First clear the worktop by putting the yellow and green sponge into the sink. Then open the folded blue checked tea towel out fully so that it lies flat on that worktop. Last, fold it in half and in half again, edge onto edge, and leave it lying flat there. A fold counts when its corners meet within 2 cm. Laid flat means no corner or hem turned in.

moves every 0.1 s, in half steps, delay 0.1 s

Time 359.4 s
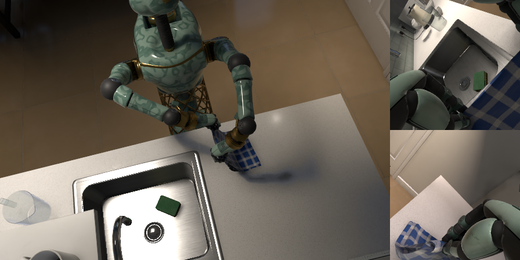C564 R485774381522598502597478511000t511533605i518541605m504543605e406719396 L492774351506599490595498532000t512472604i518460605m503462606e510723415

R532442512503502474500 L533440516490496494500
R534444512502502475500m500488493 L537442515488494495500
R537446513502502475500 L540446516489494497500
R541452516503502472500 L544452517488494495500
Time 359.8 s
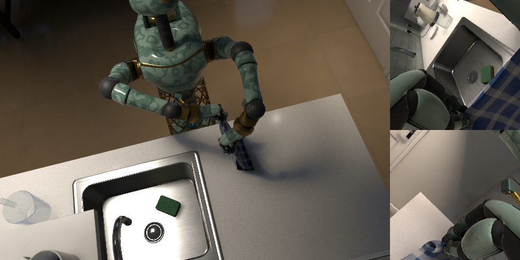C564 R494760384539592503591461509000t511533605i518541605m504543605e405719396 L501760353509598482593498536000t512472604i518460605m503461606e513718421

R548460516502504470500 L550460518488494495500
R552468517502504470500 L555468519488494495500
R554476517502502470500 L557476520488494493500
R556482516502502468500 L557482520486494493500
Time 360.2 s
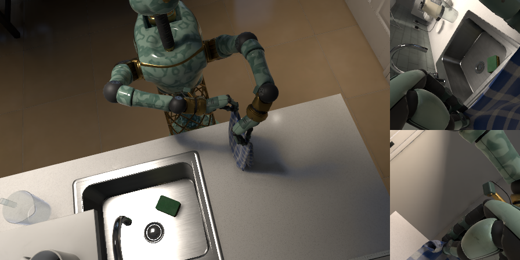C564 R505751387558582503581442506000t511533605i518541605m505543605e409723394 L513751356514596474592498540000t512472604i518460605m503461606e517715427

R557486518502502468500 L557484520486494493500
R557490518502502470500 L557488520488494495500
R555494519503502472500 L557492520488494495500
R550498518502502475500 L553496519488494495500
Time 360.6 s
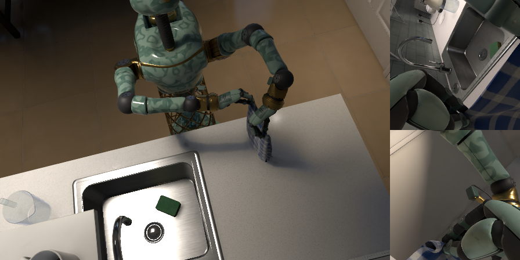C564 R520747390575566504566425504000t511533605i518541605m505543605e417734388 L527747360519592465590499544000t512471604i518460605m503462606e523714434

R546502517500502477500 L548502518491494496500
R544506517501502479500 L543506515493496496500
R543508515501502481500 L543508515493496496500
R539508513500502485500 L539508514493496496500
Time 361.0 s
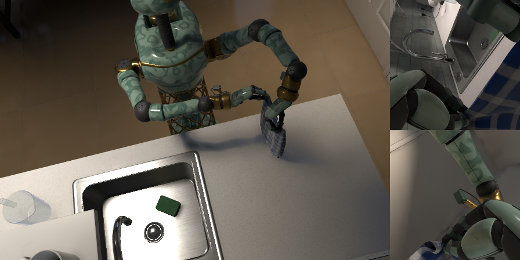C564 R532747393585553503553415502000t511533605i518541605m505543605e428749387 L539747363523588459588500548000t512471604i518460605m503462606e528716439

R528506511 L530506511
R521504509501500498500 L521504509
R519504507 L519504507i497522487
R512502507 L514504507
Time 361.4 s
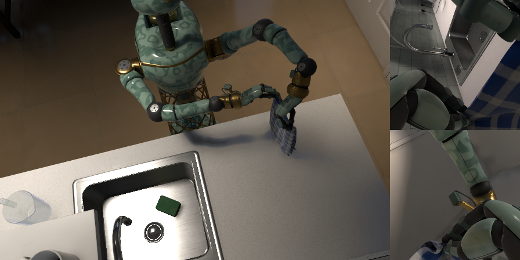C564 R540748395588547503547412501000t511533605i518541605m505543605e436756391 L547748365525587456587500549000t512471604i518460605m503462606e532718440

R503500505
L497500505
hold
hold
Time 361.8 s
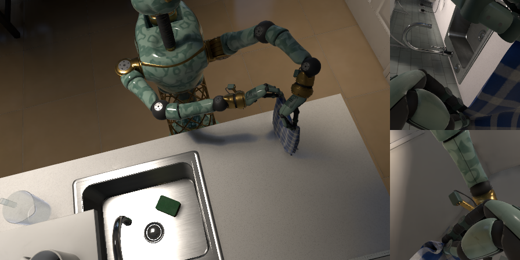C564 R543749395588547503547412501000t511533605i518541605m505543605e439757393 L550749365525587456587500549000t513471604i518460605m503462606e533719439

hold
L495500503
R493498504 L492500502
hold
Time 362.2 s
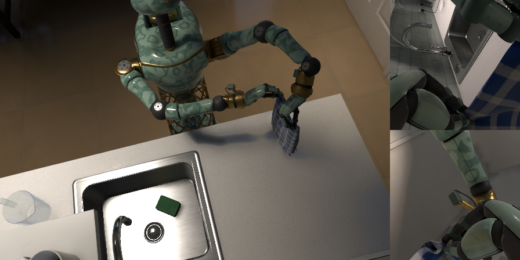C564 R543749395588547503547412501000t511533605i518541605m505543605e439757393 L550749365525587456587500549000t513471604i518460605m503462606e533719439

L492500502
hold
hold
R495500505
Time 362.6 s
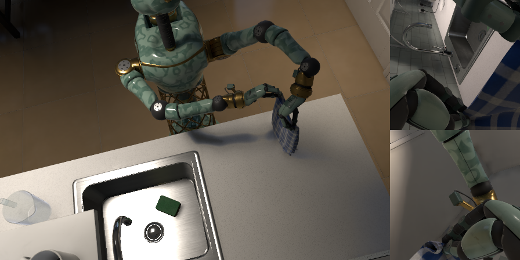C564 R542749395588547503547412501000t511533605i518541605m505543605e438757393 L549749365525587456587500549000t513471604i518460605m503462606e532719439

hold
hold
hold
hold
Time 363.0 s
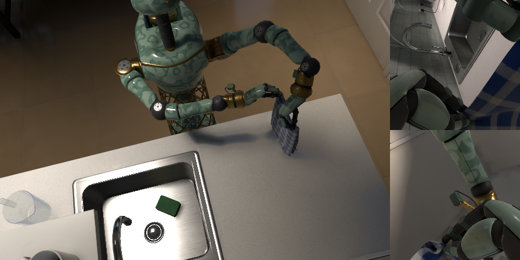C564 R542749396588547503547412501000t511533605i518541605m505543605e438757393 L549749365525587457587500549000t513471604i518460605m503462606e532719439

hold
hold
hold
hold
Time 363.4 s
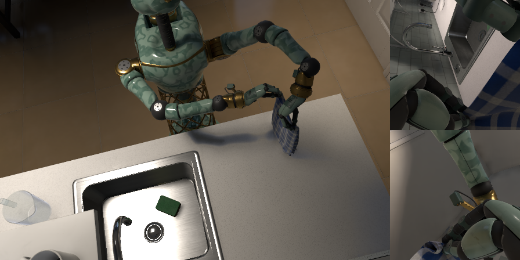C564 R542749396588547503547412501000t511533605i518541604m505543605e438757393 L549749365525587457587500549000t513471604i518460605m503462606e532719439

hold
hold
hold
hold
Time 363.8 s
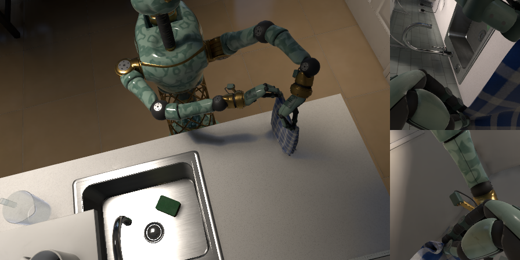C564 R542749396588547503547412501000t511533605i518541605m505543605e438757393 L549749365525587457587500549000t513471604i518460605m503462606e532719439

hold
hold
hold
hold
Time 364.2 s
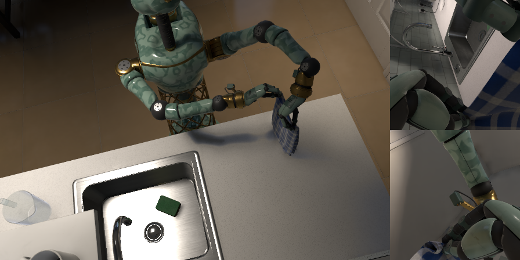C564 R542749396588547503547412501000t511533605i518541604m505543605e438757393 L549749365525587457587500549000t513471604i518460605m503462606e532719439

R482496501497506511500e490488494 L482500501502502501500
R467494500494514524500 L466500497507504502500
R456498499493516535500 L459500494509504504500
R456502499493516535500 L460500496507504504500
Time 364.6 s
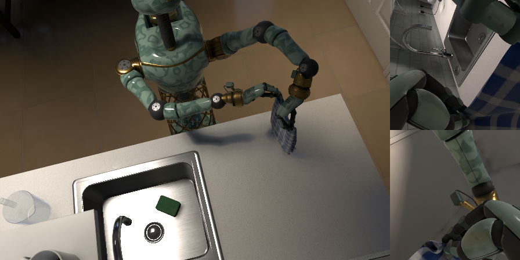C564 R540748395585553498553415500000t511533605i518541605m505543605e436753391 L546749364523588458588499548000t513471604i518460605m503462606e531718438

R463500500494516531500 L462500496507504504500
R465498501493514529500 L464500497507506504500
R467498499493516529500 L464502497507506504500
R467500499493516529500e492432539 L464502495507504504500
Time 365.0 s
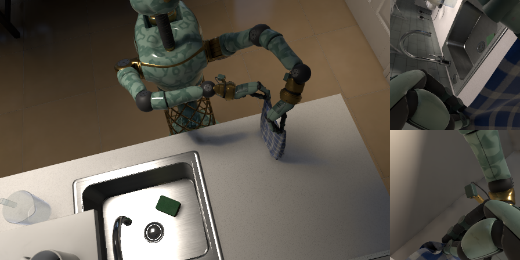C564 R531748393569571486572430497000t511534604i518541605m505543606e429735393 L538749362519591463589499545000t513471604i518460605m503462606e528718435

R464498497493516529500e494446539 L462500496507504504500
R462498498495516528500 L462500496509504504500
R463498500496516530500 L462500496509504504500
R465500499494516531500 L462500496507506504500
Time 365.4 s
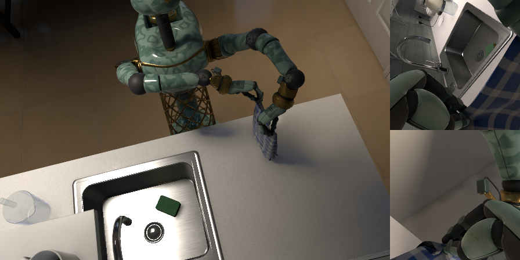C564 R524748392549583474584447490000t511534604i518541605m505543606e427722401 L531749361515594469591499542000t513471604i518460605m503462606e525718431

R467500499493514529500 L462500496507506504500
R467500499495514528500 L464502495507504504500
R467502499496516530500 L464500495507504504500
R469502500495514528500 L464500497507504502500
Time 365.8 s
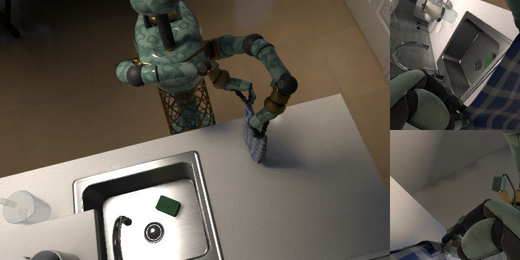C564 R516748390526590466593467482000t511534604i518541605m505544606e427718406 L523749359511596475592499538000t513471604i518460605m503462606e522719426

R480500501496508516500 L477502500
R490498503499504504500
L495500505
hold
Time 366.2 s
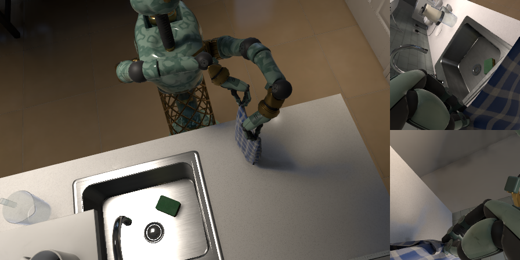C564 R511749389511592462595479476000t511534604i518541605m505544606e429717408 L518749358510597478593499537000t513471604i518459605m503462606e520719424

hold
R497500503
hold
hold
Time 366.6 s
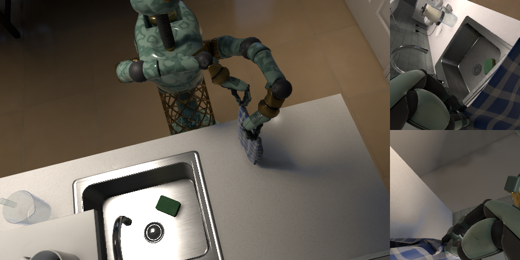C564 R512749389511592462595479476000t510535604i518540604m505544606e429717408 L518749358510597477593499537000t513471604i518459605m503462606e520719424

hold
hold
hold
hold
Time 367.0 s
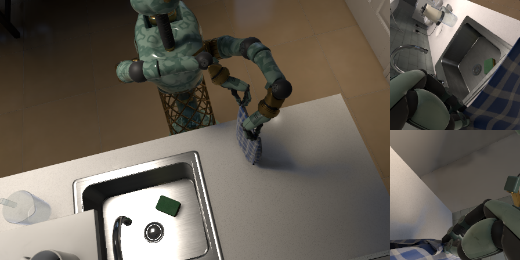C564 R512749389511592462595479476000t510535604i518540604m505544606e429717408 L518749358510597477593499537000t513471604i518459605m503462606e520719424

hold
hold
hold
hold
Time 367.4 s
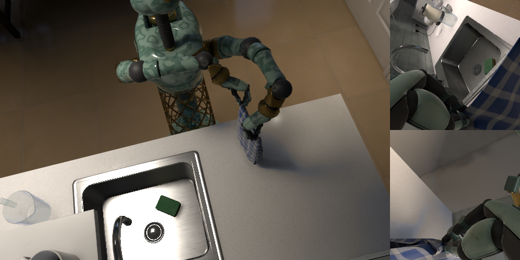C564 R512749389511592462595479476000t510535604i518540604m505544606e429717408 L519749358510597477593499537000t513471604i518459605m503462606e520719424

hold
hold
hold
hold
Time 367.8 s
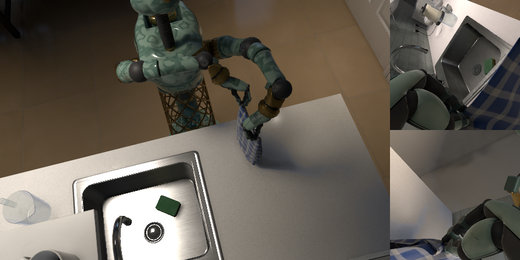C564 R512749389511592462595479476000t510535604i518540604m505544606e429717408 L518749358510597477593499537000t513471604i518459605m503462606e520719424

hold
hold
hold
hold
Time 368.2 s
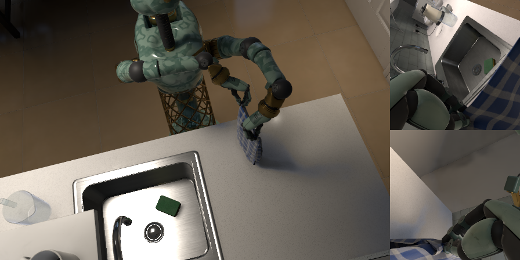C564 R512749389511592462595479476000t510535604i518540604m505544606e429717408 L518749358510597477593499537000t513471604i518459605m503462606e520719424

hold
R505500505503492489500 L518500512500492500500
R516500506506484476500 L539500521498486501500
R520500507507480471500 L545502523498482499500
R523500508509480473500 L545502523498482499500e513494519
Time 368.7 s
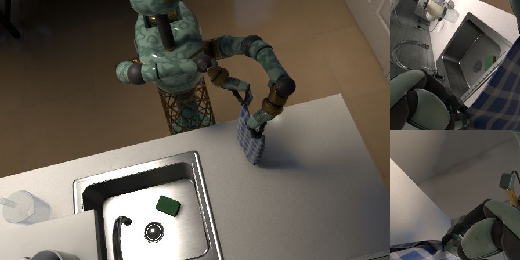C564 R514749390521591466594471481000t510535604i518540604m505544606e427718406 L523749360511597477591500542000t513471604i518459605m503462606e522718427

R522502506509480473500 L544500524498482499500
R520502505507480471500 L544500524499482498500
R519502507509482471500 L544500524499482496500
R520502507509482471500 L545500523497482497500
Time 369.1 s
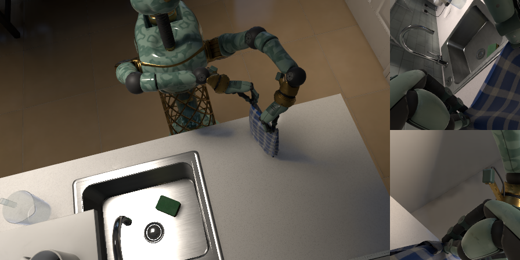C564 R521749391545586476588453493000t510535604i518540604m505544606e425722400 L534749365514596478584500554000t513471604i518460605m503462606e525716432

R520502507507480473500 L544498524498482499500
R520502507507480473500 L544500524499482498500
R520504507509480471500 L545500521499482498500
R520504507509480471500 L545500521498482499500
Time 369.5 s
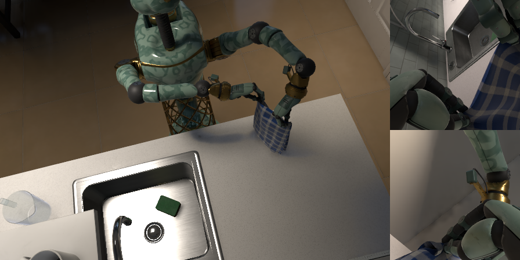C564 R527748392564576490576435501000t510535604i518540604m505544606e426729394 L545749369519596479576500565000t512471604i518460605m503462606e528716437

R520504507509482473500i498482490 L543500522497482497500
R521504509507482473500 L544500524499482496500
R522504511507480471500 L544498524499482498500
R519504509507482473500 L539500523498482499500
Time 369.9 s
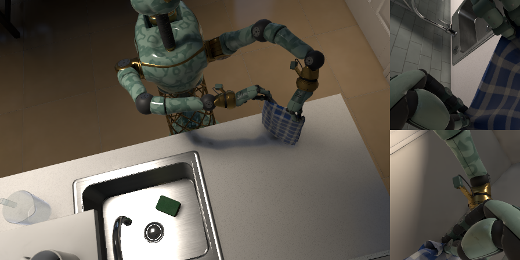C564 R534749393579561505560420507000t510535604i518539604m505544606e430740391 L556749373523595480566500575000t512471604i518460605m503462606e531717440

R508504508506490484500 L523502515
L504500507499496498500
R493498504
hold
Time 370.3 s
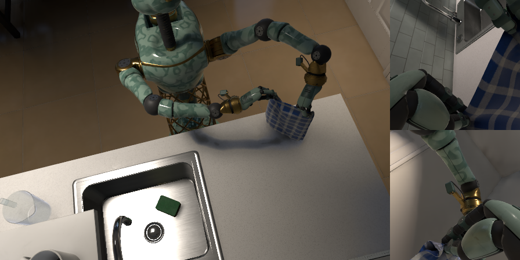C564 R538749394585550515549413508000t510535604i518539604m505544606e434745392 L563749376525595481559500580000t512471604i518460605m503462606e533718441

hold
L495502503
hold
hold
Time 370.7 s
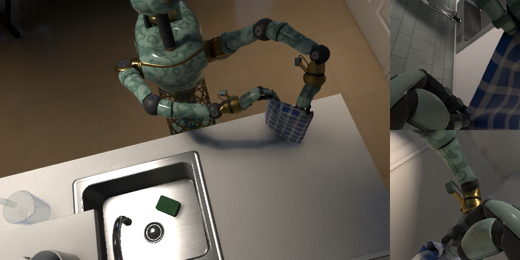C564 R537749394586550515549413508000t510535604i518539604m505544606e435745392 L563749376525595482559500581000t512471604i518460605m503462606e532718441

R493500504
hold
hold
hold
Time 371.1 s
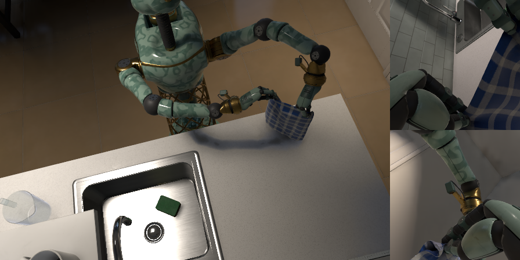C564 R537749394585550515549413508000t510535604i518539604m505544606e435745392 L563749376525595481559500581000t512471604i518460605m503462606e532718441

hold
hold
hold
hold
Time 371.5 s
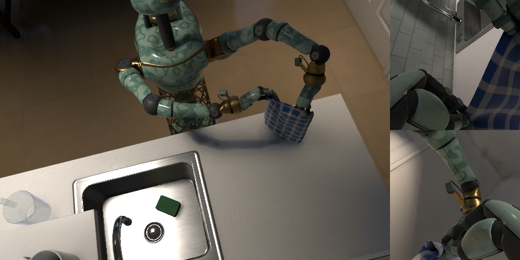C564 R537749394585550515549413508000t510535604i518539604m505544606e435745392 L563749376525595481559500581000t512471604i518460605m503462606e532718441

hold
hold
hold
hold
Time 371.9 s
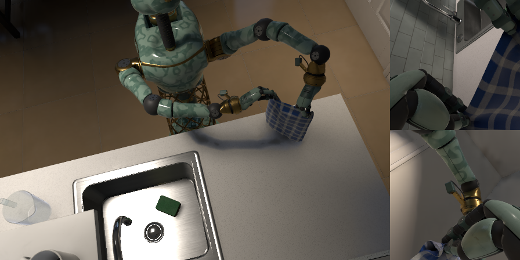C564 R537749394585550515549413508000t510535604i518539604m505544606e435745392 L563749376525595482559500581000t512471604i518460605m503462606e532718441

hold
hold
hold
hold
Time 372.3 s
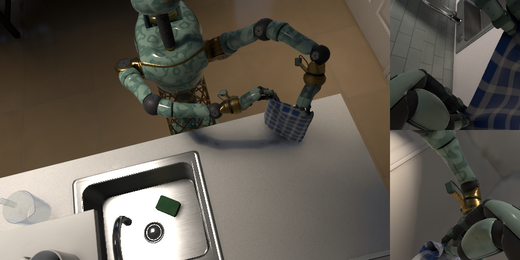C564 R537749394585550515549413508000t510535604i518539604m505544606e435745392 L563749376525595481559500581000t512471604i518460605m503462606e532718441

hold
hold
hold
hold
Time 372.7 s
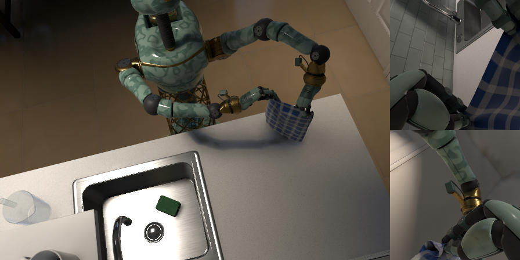C564 R537749394585550515549413508000t510535604i518539604m505544606e435745392 L563749376525595481559500581000t512471604i518460605m503462606e532718441

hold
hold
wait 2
R497502505499502498500 L486502495501512498500
R502504506499504498500 L476504486500522494500
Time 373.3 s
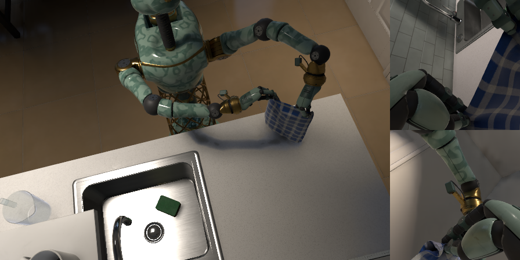C564 R537749394585550515549413508000t510535604i518539604m505544606e435745392 L563749376525595481559500581000t512471604i518460605m503462606e532718441

R503506503499506498500 L471506483500526494500
R503504503499506498500 L471506483500526494500
R502504506501506498500 L471506483500526494500
R502506508501506498500 L471506485500526494500
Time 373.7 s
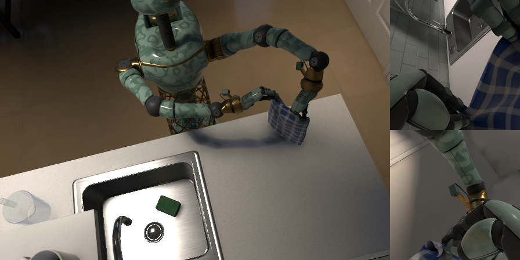C564 R539750394587549511548413506000t510535604i518539604m505544606e436748392 L558750371526594478573496568000t512471604i518460605m503462606e532720435

R504506507499504498500 L472506487500524494500
R504504507499504498500 L473504484500524494500
R502504508499506498500 L471506485500526494500
R502508506499506498500 L470510489500524494500
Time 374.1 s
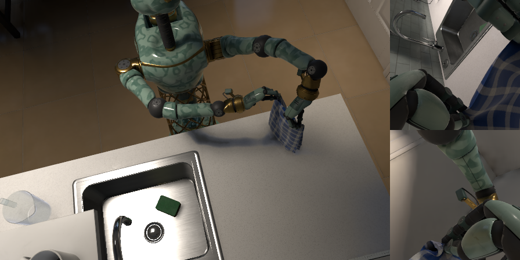C564 R541750394588548508547412504000t510535604i518539604m505544606e438752393 L554750366525593473584492553000t513471604i518460605m503462606e531725427

R498510507 L479512497499514496500
R494514508 L488516503
R492516508 L494518508
R492518510 L492518510
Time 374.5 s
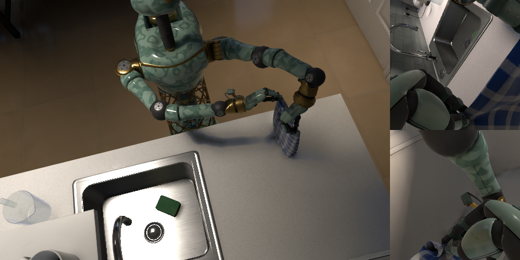C564 R542753394588547506547412503000t510535604i518539604m505544606e438757393 L551753363525592471590490543000t513471604i518460605m503462606e530728423

R494520508 L492520508
R491520505 L491522506
R478524502501500502500 L478526502502500499500
R460526498501500504500 L460528496504502499500
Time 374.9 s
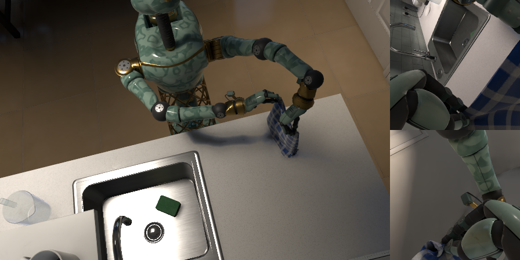C564 R542757394588547506547412504000t510535604i518539604m505544606e438760393 L550757364525592470590490543000t513471604i518460605m503462606e531725427

R433526491500498508500 L433526489508502498500
R412528486499498511500 L411528484510502497500
R400534483499498513500 L397536480510502497500
R398544484499496513500 L393544479510502499500
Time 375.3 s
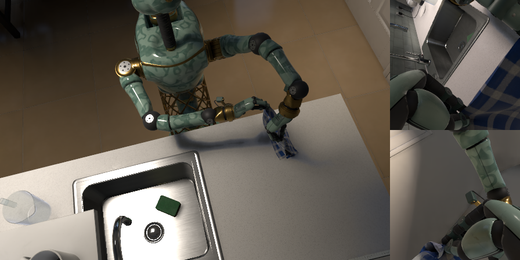C564 R530763391585552506552414504000t510535604i518539604m505544606e426767386 L538763361526593475590486541000t513471604i518460605m503462606e526719429

R403556484499496513500 L399554479510504499500
R409564485500496515500e418476489 L406564482510504499500
R417568485500496515500e434478495 L415570483511502501500
R424570487499496513500e446486500 L422570486508502500500
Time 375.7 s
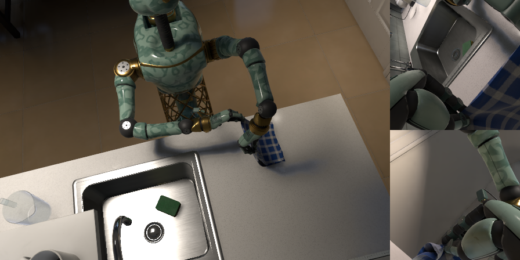C564 R508775386580560507559420506000t510535604i518539604m505544606e406765382 L515775355527595483591481538000t513471604i518460605m503463606e517718422

R431570489499498511500e451488503 L429570488508502500500
R438570492498498509500e462492504 L435568488506502500500
R442568491500498508500e474502505 L440566491506502500500
R446566492500498508500 L444564492506502500500
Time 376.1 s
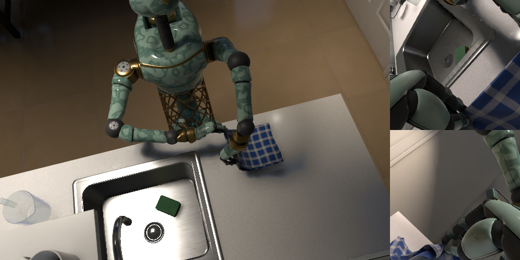C564 R493791383575565508565424508000t510535604i518540604m505544606e394765382 L500791352527596489591479536000t513471604i518460605m503463606e509724414

R451562494498498509500 L449562495504502499500
R457558495498498507500 L455558495504502499500
R464550495500498506500 L462550496
R470542498500498506500 L468540498502500501500
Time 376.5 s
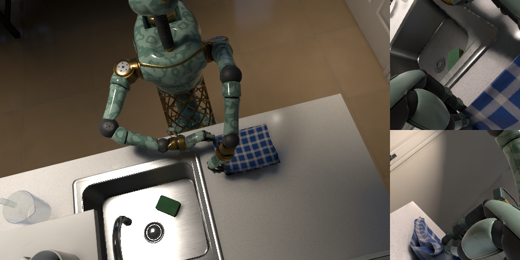C564 R482805380572569509569428509000t510535604i518540604m505544606e388767384 L488805349528596493591476533000t513471604i518460605m503463606e502732407

R477530500 L477528500502500501500
R484518500499500504500 L484518500502502499500
R492508500 L492508502
L499502504
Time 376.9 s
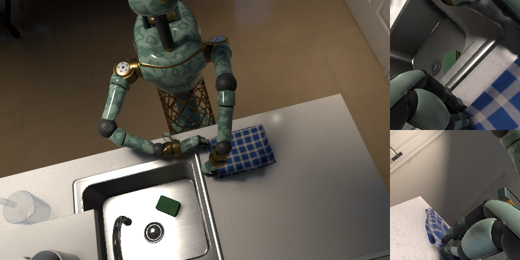C564 R476812379569571509571430510000t510535604i518540604m505544606e386768385 L482812348527596495591476532000t513471604i518460605m503463606e499738403

L502500506
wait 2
R501500504
R503500503 L503500505
R507502504 L507498504
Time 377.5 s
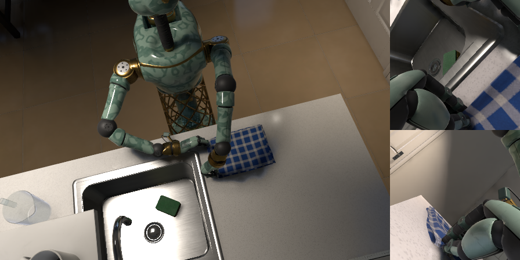C564 R476812379569572509571430510000t510535604i518540604m505544606e386768385 L482812348527596495591476532000t513471604i518460605m503463606e498739403

hold
R503500503 L503500505
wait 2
R501498504 L502498506
Rt506525487i498487493m500491495 Lt503472488i498517491m501506495
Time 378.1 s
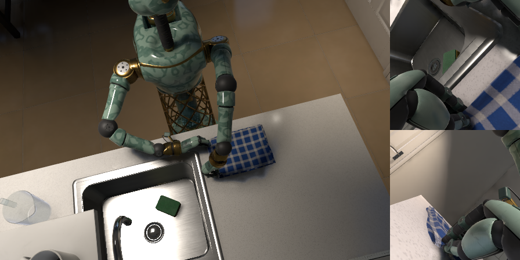C564 R476812379569572509571430510000t510535604i518540604m505544606e387768385 L483812348528596495591476532000t513471604i518460605m503463606e499739403

Rt504508496i500500499m499500498 L502498506t501487496i499502498m500494499
R499498502t502493500i500512501m499508499 L499498504t500501500i500489501m500487501
R486494502499502511500t502489501i500514501m499509500 L489494499502498508500t500505500i500485501m500486500
R474488503497502526500t503488501i499514500m499509500 L480490493504498514500t500508501i500488500m501487500
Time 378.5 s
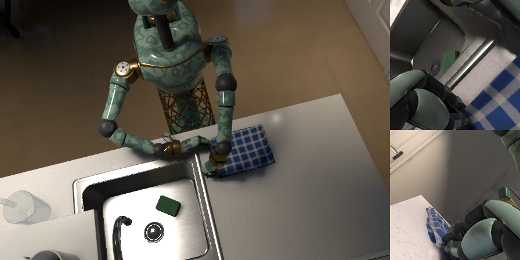C564 R476812379569572509571431510000t510535603i518543605m504547605e387768385 L483812348527596495591476532000t513469604i517456605m503457605e499738404

R474476503497502534500t501493500i499507500m500504500 L478480494505498517500t500505501i500495500m501494500
R478462502496502538500t500497500i500503500m500503500 L478464495504498522500t500503500i500499499m500497500
R488442503495502543500t500492500i500507500m500507500 L489442499504498524500t500508500i500493500m500493500
R497430505495504543500m500507500 L499432502504498524500i500493500m500493500
